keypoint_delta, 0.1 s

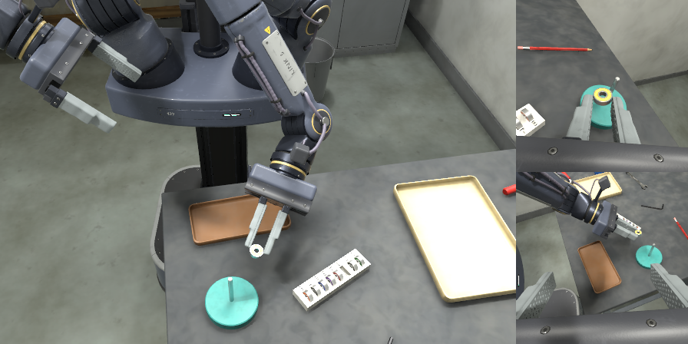R -202 426 541, 76 64 -10, -13 0 -99, 110. L 6 630 419, -36 46 -81, -93 -19 31, 21. Camera 730, 0 74 68, 100 -1 0

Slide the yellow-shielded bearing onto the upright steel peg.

R500500500 L497508497506497498467485505
